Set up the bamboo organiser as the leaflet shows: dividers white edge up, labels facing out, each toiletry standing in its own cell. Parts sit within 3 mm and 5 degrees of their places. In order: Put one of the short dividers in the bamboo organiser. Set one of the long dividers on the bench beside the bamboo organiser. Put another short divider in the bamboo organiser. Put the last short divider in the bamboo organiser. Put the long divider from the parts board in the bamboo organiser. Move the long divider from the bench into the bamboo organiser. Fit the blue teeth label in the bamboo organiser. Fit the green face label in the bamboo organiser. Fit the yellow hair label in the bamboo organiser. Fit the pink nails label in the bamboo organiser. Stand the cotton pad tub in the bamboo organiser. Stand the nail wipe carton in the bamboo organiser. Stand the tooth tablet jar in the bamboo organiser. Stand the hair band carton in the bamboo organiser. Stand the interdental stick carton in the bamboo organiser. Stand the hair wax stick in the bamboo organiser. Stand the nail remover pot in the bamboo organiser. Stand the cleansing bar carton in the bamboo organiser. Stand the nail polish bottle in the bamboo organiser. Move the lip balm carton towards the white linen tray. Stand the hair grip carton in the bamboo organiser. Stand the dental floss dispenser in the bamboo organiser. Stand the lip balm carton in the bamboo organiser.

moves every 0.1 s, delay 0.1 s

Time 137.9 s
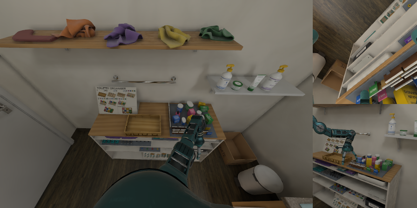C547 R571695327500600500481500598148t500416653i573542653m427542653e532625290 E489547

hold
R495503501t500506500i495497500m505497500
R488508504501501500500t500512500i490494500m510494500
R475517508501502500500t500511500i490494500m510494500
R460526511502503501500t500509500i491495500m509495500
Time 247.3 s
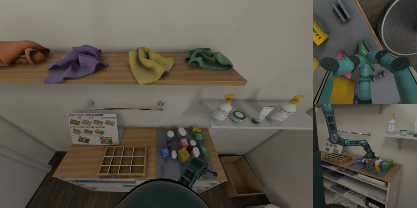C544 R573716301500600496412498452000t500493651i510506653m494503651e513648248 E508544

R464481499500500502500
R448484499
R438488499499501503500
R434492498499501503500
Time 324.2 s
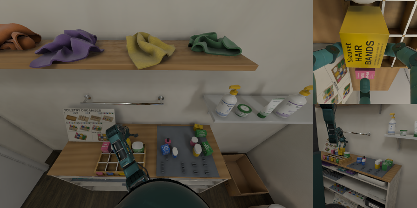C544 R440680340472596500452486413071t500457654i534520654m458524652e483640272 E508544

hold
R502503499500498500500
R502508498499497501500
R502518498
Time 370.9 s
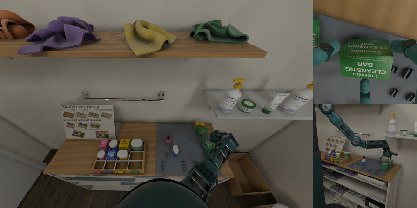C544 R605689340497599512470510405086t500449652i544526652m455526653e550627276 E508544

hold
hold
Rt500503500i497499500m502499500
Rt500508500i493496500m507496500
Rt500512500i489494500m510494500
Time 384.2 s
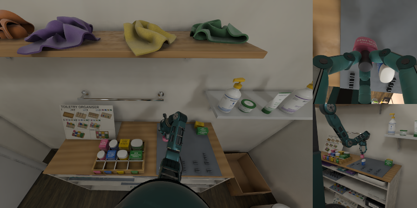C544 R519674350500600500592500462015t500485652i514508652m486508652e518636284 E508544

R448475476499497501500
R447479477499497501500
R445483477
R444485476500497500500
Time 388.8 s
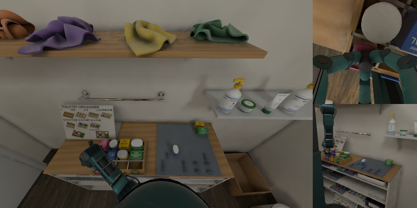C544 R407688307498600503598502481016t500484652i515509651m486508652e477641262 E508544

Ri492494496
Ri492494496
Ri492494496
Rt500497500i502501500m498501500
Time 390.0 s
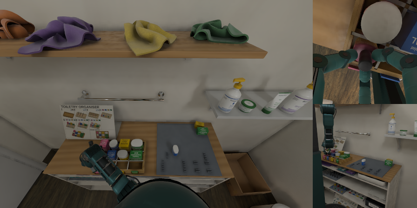C544 R407688307498600502598502481026t500478652i519511652m482510652e477642262 E508544

hold
Rt500499500
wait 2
R500485500
R500473500
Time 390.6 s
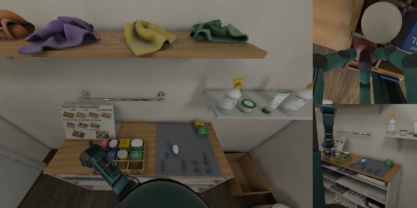C544 R407688307498600502598502481032t500476653i522513652m480512652e477642262 E508544

R500480500
R500493500
hold
hold
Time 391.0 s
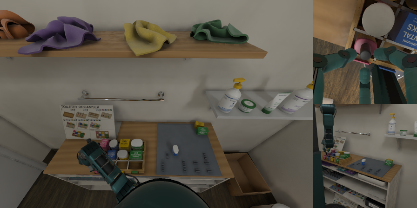C544 R407681307498600503598503481032t500476653i522513652m480512652e476641263 E508544

R509499502501502500500
R521497503502504500500
R538495506502508501500
R552494508504512501500
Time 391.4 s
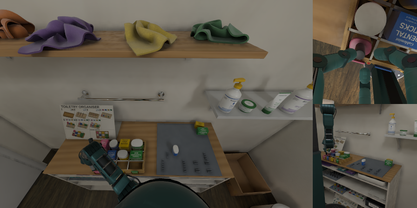C544 R412680307498600504598503478032t500476653i522513652m480512652e479642261 E508544

R560494509505513500500
R563494510505514500500
R563494510505515500500
R563495510505514501500
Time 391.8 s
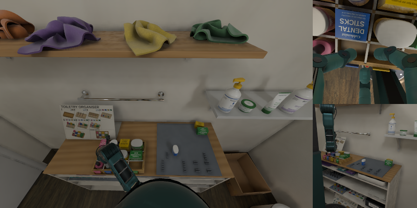C544 R436677311497599511592507460032t500476653i522513652m480512652e494647253 E508544

R564496510505514501500
R564496510505514501500
R564496511505514501500
R563497511505514501500
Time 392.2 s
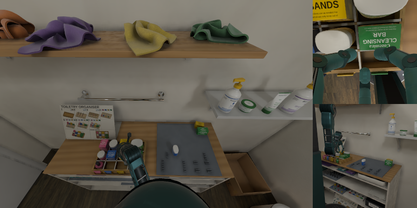C544 R464675316498598518581513442032t500476653i522513652m480512652e505649241 E508544

R560497510505514501500
R557497510505513502500
R556498510505512502500
R556498509505512502500
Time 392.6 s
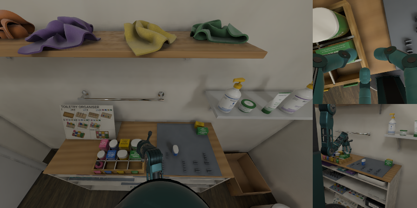C544 R487674320499597525569519430032t500476653i522513652m480512652e505649233 E508544

R557498510505513502500
R558497510505513502500
R561497511505513503500
R563498511505514504500
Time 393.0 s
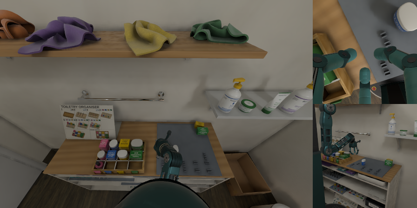C544 R515672324500594533551529419032t500476653i522513652m480512652e503649234 E508544

R564498510506514504500
R564497510506513504500
R564497511505513504500
R563497511505514505500
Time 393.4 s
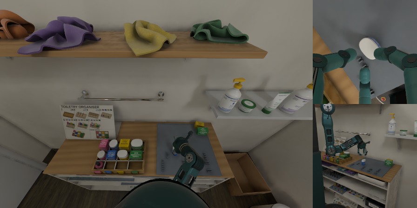C544 R539671328500592540534538414032t500476653i522513652m480512652e508649244 E508544

R563497510505514505500
R563497510505513505500
R560497510505512505500
R556498509505511505500
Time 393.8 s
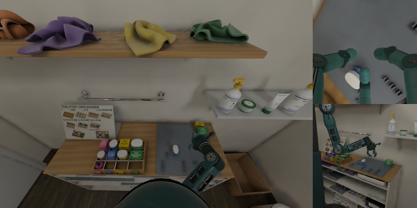C544 R571670334501588548511547413032t500476653i522513652m480512652e521646253 E508544

R541498506504508504500
R525498504503506502500
R511499502
hold
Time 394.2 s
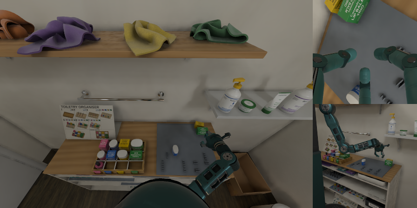C544 R588669337501585552497552415032t500476653i522513652m480512652e532643258 E508544

hold
hold
hold
hold
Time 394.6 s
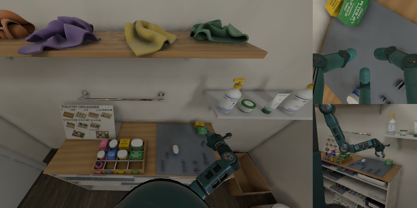C544 R590669337503585553496553415032t500476653i522513652m480512652e533642258 E508544

Re501503501
R500499500e502508501
Re503511502
Re503513502
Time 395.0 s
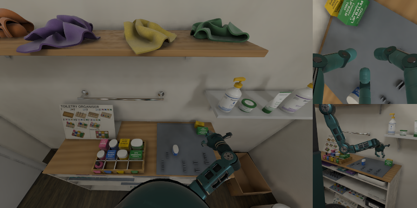C544 R590668337502585553496553415032t500476653i522513652m480512652e533643258 E508544

R500499500e504515503
Re505517503
Re506517503
Re506516504
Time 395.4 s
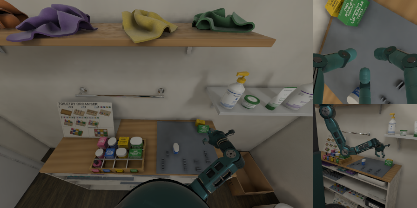C544 R590659337503585553496553415032t500476653i522513652m480512652e535642259 E508544

R500500500e506515504
Re505513503
Re505511503
R500501500
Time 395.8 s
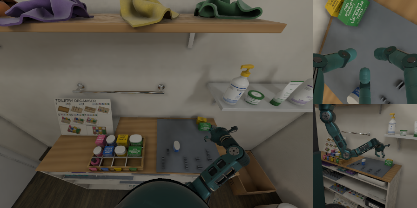C544 R590651337503585553496553415032t500476653i522513652m480512652e537640260 E508544

Re502505501
hold
hold
hold
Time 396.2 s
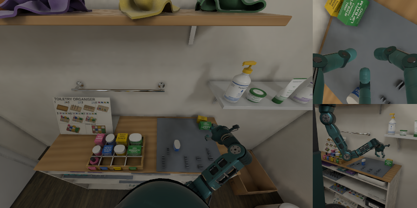C544 R590649337503585553496553415032t500476653i522513652m480512652e538640261 E508544

hold
R502502508t500496500i502501500m497502500
R505503518t500491500i507504500m492505500
R509506532t500486500i511507500m487507500
